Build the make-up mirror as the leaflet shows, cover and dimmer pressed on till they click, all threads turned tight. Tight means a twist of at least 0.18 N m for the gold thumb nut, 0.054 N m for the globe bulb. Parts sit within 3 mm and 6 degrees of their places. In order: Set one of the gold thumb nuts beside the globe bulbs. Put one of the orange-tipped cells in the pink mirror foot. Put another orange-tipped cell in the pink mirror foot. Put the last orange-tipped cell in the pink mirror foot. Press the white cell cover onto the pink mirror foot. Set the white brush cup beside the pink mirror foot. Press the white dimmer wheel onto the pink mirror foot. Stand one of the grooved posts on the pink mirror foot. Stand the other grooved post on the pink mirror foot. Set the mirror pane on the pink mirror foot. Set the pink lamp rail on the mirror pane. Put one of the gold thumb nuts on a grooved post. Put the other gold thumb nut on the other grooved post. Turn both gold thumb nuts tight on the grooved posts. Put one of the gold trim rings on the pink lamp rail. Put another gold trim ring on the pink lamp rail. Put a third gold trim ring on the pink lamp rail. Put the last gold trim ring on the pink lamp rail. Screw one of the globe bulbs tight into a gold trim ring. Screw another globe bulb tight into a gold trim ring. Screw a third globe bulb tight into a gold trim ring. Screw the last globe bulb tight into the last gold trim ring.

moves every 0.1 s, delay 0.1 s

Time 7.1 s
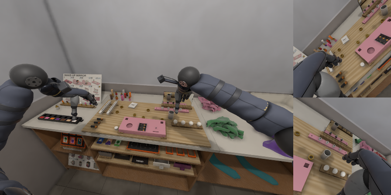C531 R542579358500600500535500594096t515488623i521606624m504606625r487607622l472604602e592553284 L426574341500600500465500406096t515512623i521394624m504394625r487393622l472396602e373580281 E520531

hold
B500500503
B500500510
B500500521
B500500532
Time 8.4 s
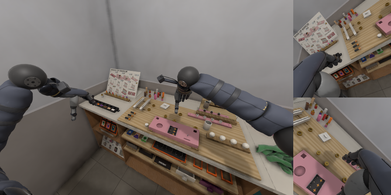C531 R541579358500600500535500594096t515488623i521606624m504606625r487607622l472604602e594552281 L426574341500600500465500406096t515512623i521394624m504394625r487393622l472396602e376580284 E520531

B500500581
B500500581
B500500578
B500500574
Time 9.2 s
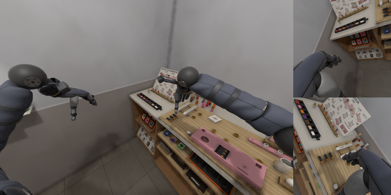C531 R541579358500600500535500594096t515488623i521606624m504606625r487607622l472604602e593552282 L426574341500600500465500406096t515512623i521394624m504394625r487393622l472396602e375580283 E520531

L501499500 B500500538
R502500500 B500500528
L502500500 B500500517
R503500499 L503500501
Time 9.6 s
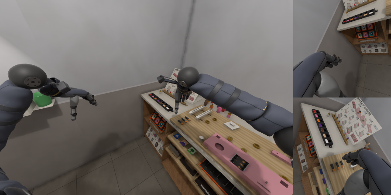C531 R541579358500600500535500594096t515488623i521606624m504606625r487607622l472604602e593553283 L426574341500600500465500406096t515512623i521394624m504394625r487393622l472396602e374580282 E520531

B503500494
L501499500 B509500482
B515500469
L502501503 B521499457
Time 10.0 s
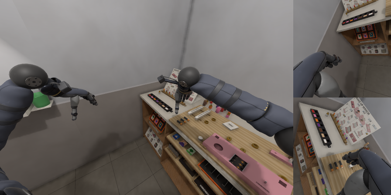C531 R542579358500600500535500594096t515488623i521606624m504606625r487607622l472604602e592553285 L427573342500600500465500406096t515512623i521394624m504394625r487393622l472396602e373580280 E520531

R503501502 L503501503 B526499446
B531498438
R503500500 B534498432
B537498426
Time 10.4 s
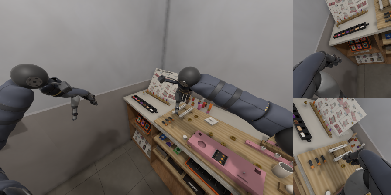C531 R542579358500600500535500594096t515488623i521606624m504606625r487607622l472604602e590553284 L427574342500600500465500406096t515512623i521394624m504394625r487393622l472396602e371580276 E520531

B539497424
B539497421
L502499500 B538497423
B537497427
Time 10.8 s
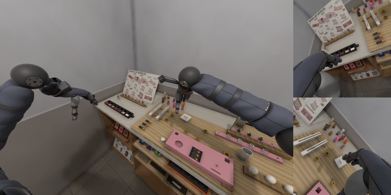C531 R542579358500600500535500594096t515488623i521606624m504606625r487607622l472604602e590552284 L427574341500600500465500406096t515512623i521394624m504394625r487393622l472396602e371579275 E520531

B535498432
B531498440
L499500499 B526498448
R499499498 B521499458
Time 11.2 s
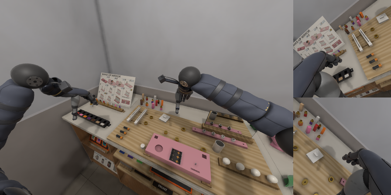C531 R542579358500600500535500594096t515488623i521606624m504606625r487607622l472604602e591553284 L427574342500600500465500406096t515512623i521394624m504394625r487393622l472396602e371579277 E520531

R499499498 L499499497 B515499471
B509499482
R497499499
R497499499 L498500498
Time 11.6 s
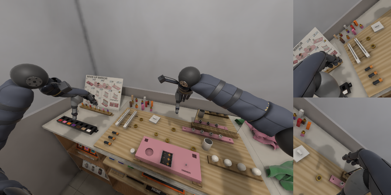C531 R542579358500600500535500594096t515488623i521606624m504606625r487607622l472604602e592553283 L427574341500600500465500406096t515512623i521394624m504394625r487393622l472396602e373579281 E520531

hold
hold
R501500500
hold
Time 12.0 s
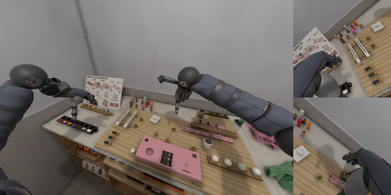C531 R542579358500600500535500594096t515488623i521606624m504606625r487607622l472604602e592553284 L427574341500600500465500406096t515512623i521394624m504394625r487393622l472396602e373580281 E520531

hold
L499499499
hold
hold
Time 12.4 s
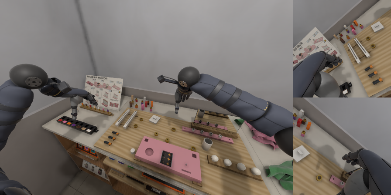C531 R542579358500600500535500594096t515488623i521606624m504606625r487607622l472604602e592553284 L426573341500600500465500406096t515512623i521394624m504394625r487393622l472396602e373580281 E520531

R500499500 L500499500 B500500500
R500495500e500495500 L500494500e500495500
R500487500e500487500 L500487500e500487500
R500479499e500480500 L500480499e500480500
R500474499e500476500 L501475499e499475501
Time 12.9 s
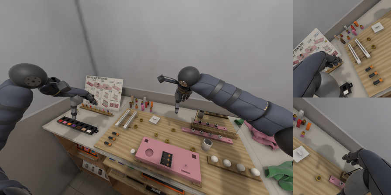C531 R542579358500600500535500594096t515488623i521606624m504606625r487607622l472604602e592552283 L426573341500600500465500406096t515512623i521394624m504394625r487393622l472396602e373580281 E520531

R500475499e499477500 L501474500e499474501
R500479500e500479500 L500478500e500478500
R500478500e500479500 L500478500e500478500
R500478500e500478500 L500478500e500478500
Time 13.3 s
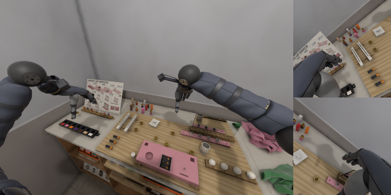C531 R542577358500600500535500594096t515488623i521606624m504606625r487607622l472604602e592552284 L426572341500600500465500406096t515512623i521394624m504394625r487393622l472396602e373578281 E520531

R500478500e500478500 L500479500e500479500
R500480500e500479500 L500480499e500480500
R500482500e500482500 L500482499e500482500
R500488500e501486500 L500488500e501488499
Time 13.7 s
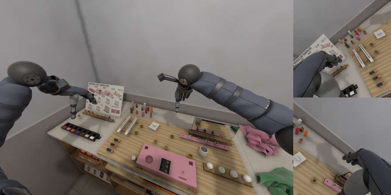C531 R542577358500600500535500594096t515488623i521606624m504606625r487607622l472604602e592551284 L426572341500600500465500406096t515512623i521394624m504394625r487393622l472396602e373578281 E520531

hold
hold
hold
hold
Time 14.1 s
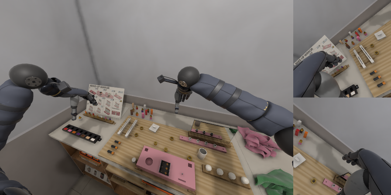C531 R541579358500600500535500594096t515488623i521606624m504606625r487607622l472604602e592552284 L426573341500600500465500406096t515512623i521394624m504394625r487393622l472396602e373580281 E520531

hold
E496504
E477520
E449543
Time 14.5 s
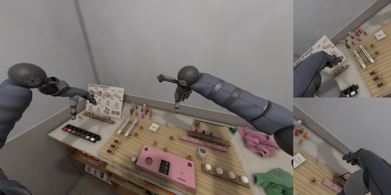C532 R538578359500600500532500595096t515488623i521606624m504606625r487607622l472604602e591552286 L424573340500600500468500405096t515512623i521394624m504394625r487393622l472396602e372579278 E519532

E428562
E426564
E447546
hold
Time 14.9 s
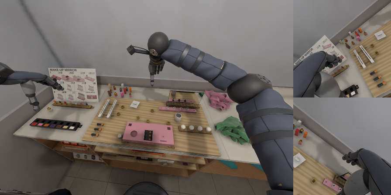C545 R503573367500600500507500600096t515488623i521606624m504606625r487607622l472604602e572546309 L397567318500600500493500400096t515512623i521394624m504394625r487393622l472396602e363574246 E504545

hold
hold
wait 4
R500500500500500501500
R497501499499500502500
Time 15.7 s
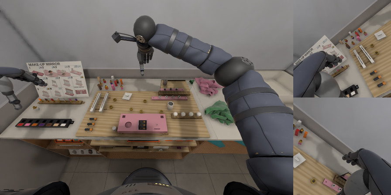C548 R494571368500600500500500600096t515488623i521606624m504606625r487607622l472604602e567545315 L391566312500600500500500400096t515512623i521394624m504394625r487393622l472396602e362573238 E500548

R493504497498501505500e501499500
R489506495496501508500e501498500
R485507494495502511500e501500500
R481508492493503515500e502502500
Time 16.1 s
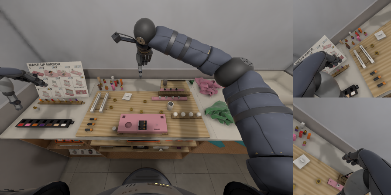C548 R491574366493600497501503600096t515488623i521606624m504606625r487607622l472604602e567546315 L391567312500600500500500400096t515512623i521394624m504394625r487393622l472396602e362573238 E500548

R477509489491504518500e502501500
R474509487489505520500e502502500
R471507485486507522500e502504500
R469504483483509525500e502502500
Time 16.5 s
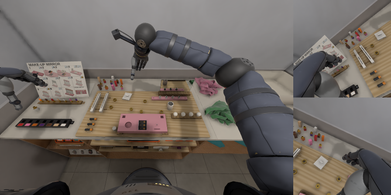C548 R480577362468594486505517599096t515488623i521606624m504606625r487607622l472604602e568546314 L391567312500600500499500400096t515512623i521394624m504394625r487393622l472396602e362573238 E500548

R468502482479512527500e505503499
R468498482475514528500e505504499
R469494483472516530500e504505500
R471491485468519530500e506506499
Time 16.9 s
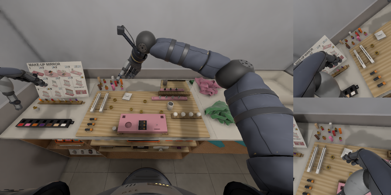C548 R465577353432567470508548588096t515488623i521606624m504606625r487607622l472604602e569548314 L391567312500600500500500400096t515512623i521394624m504394625r487393622l472396602e362573238 E500548

R473487489464522531500e505503499
R477483495459524531500e505504499
R482480503455525531500e505504499
R488481511452527530500e505504499
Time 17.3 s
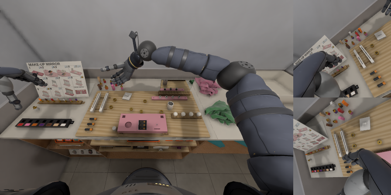C548 R452569349404513475499587549096t515488623i521606624m504606625r487607622l472604602e571549314 L391566312500600500499500400096t515512623i521394624m504394625r487393622l472396602e362573238 E500548

R495485520449529530500e505505499
R502487528446530531500e506506499
R505485531446528533500e504506499 Le501500499
R504477528452525534500
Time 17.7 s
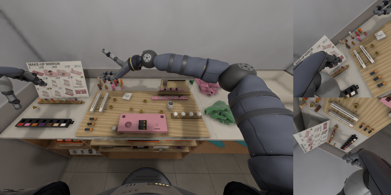C548 R449561359409468526463592486096t515488623i521606624m504606625r487607622l472604602e573551314 L391566312500600500500500400096t515512623i521394624m504394625r487393622l472396602e362573238 E500548

R502468523460523535500
R503465520465522534500e493504502
R508475520465522531500e491505502
R513487519463523527500e491504502
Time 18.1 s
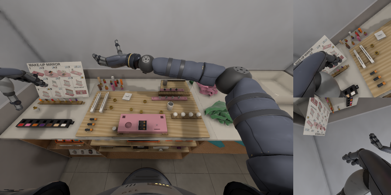C548 R452549372447463577417541462096t515488623i521606624m504606625r487607622l472604602e571553314 L391567312500600500499500400096t515512623i521394624m504394625r487393622l472396602e362573237 E500548

R516502515462523524500 L501499500
R517514511461522521500
R520522508459522519500
R525525506458524518500e496492501
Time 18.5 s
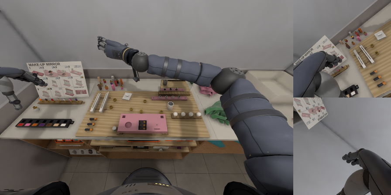C548 R460549380485502599402491485096t515488623i521606624m504606625r487607622l472604602e568554315 L391566312500600500499500400096t515512623i521394624m504394625r487393622l472396602e362573238 E500548

R531524506459526518500e499482500 Le501500501
R534520503462527518500e501476499
R534519497464528516500e500479499
R531515490467529515500e501479498
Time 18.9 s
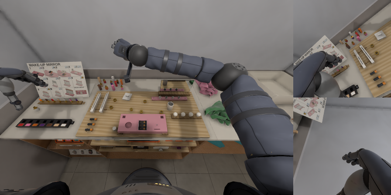C548 R473562381511558581411469534096t515488623i521606624m504606625r487607622l472604602e567549315 L391567312500600500499500400096t515512623i521394624m504394625r487393622l472396602e362573238 E500548

R528512485470529513500e498477498
R527510481473528511500e501480497
R524506479475527509500e500482497
R521505480478526509500e500484497
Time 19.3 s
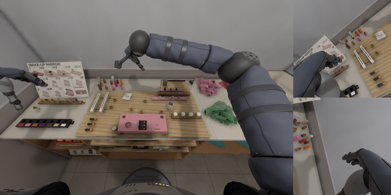C548 R486569374522589540441480578096t515488623i521606624m504606625r487607622l472604602e568540314 L391567312500600500499500400096t515512623i521394624m504394625r487393622l472396602e362573238 E500548

R516503485483524509500e500486497
R511502492489521510500e501491498
R506501498493518510500e500495499
R504502502495515509500e500496499
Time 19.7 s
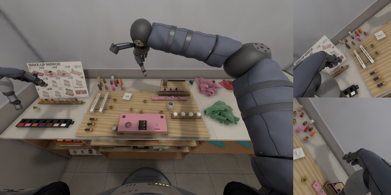C548 R493571366516598508474496597096t515488623i521606624m504606625r487607622l472604602e568535313 L391567312500600500499500400096t515512623i521394624m504394625r487393622l472396602e362573238 E500548

R502502504497513508500e500496499
R502501504499510507500e502497499
R501501503499508506500e500499500
R501500502499506504500
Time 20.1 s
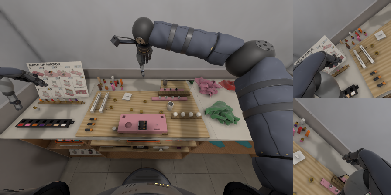C548 R494572367505600501494499600096t515488623i521606624m504606625r487607622l472604602e569533312 L391567312500600500500500400096t515512623i521394624m504394625r487393622l472396602e362573238 E500548

R501500502499504503500
hold
hold
hold
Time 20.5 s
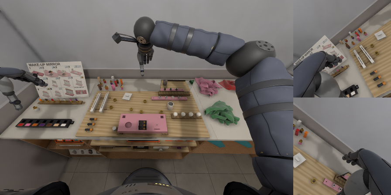C548 R494572368500600500501500600096t515488623i521606624m504606625r487607622l472604602e569534312 L391567312500600500500500400096t515512623i521394624m504394625r487393622l472396602e362573238 E500548

hold
Rr500498500
Ri501500500m501500500r500475500l501490505
Ri502500500m502500500r501445484l504460505
Ri502500500r502442458l507438483
Rr502464448l506450456
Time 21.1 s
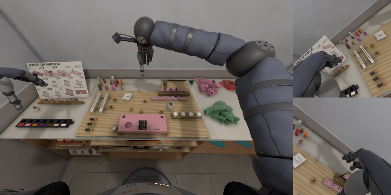C548 R494572368500600500501500600096t515488623i523605624m505606625r488562613l475575609e569534312 L391567312500600500500500400096t515512623i521394624m504394625r487393622l472396602e362573238 E500548

Rr501489464l503478457
Rr501499485l500499478
Rl500500494
R500502499500499500500t500505501i500492501m500495500l500501496
